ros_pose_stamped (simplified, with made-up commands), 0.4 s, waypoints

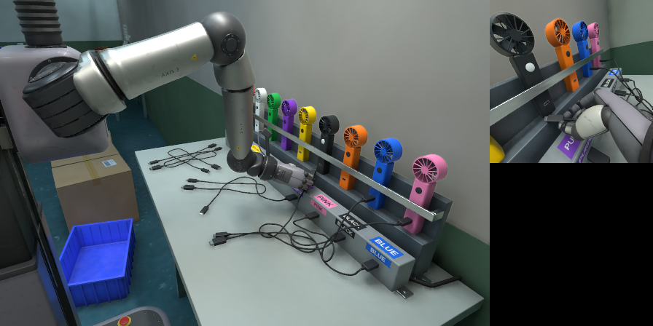R 586 -193 889, 88 18 -45, 20 -98 0, 2, tips 13 28 104, 13 47 105, 5 37 59, -9 34 52. Base. Camera 80 -724 1269, 45 78 -43, 87 -49 1
pose: {position: {x: 0.5857, y: -0.1931, z: 0.8893}, orientation: {x: -0.847, y: -0.083, z: -0.522, w: 0.053}}
gripper: {position: 0.0015}
thumb: {thumb_x: 0.0126, thumb_y: 0.0278, thumb_z: 0.1040}
index: {index_x: 0.0135, index_y: 0.0471, index_z: 0.1053}
middle: {middle_x: 0.0049, middle_y: 0.0368, middle_z: 0.0590}
ring: {ring_x: -0.0085, ring_y: 0.0340, ring_z: 0.0524}
base: {forward: 0.0000, left: 0.0000, turn_left: 0.000}

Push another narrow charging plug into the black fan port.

pose: {position: {x: 0.5841, y: -0.1932, z: 0.8913}, orientation: {x: -0.847, y: -0.083, z: -0.522, w: 0.053}}
gripper: {position: 0.0000}
thumb: {thumb_x: 0.0136, thumb_y: 0.0327, thumb_z: 0.1030}
index: {index_x: 0.0144, index_y: 0.0414, index_z: 0.1032}
middle: {middle_x: 0.0049, middle_y: 0.0369, middle_z: 0.0565}
ring: {ring_x: -0.0085, ring_y: 0.0351, ring_z: 0.0504}
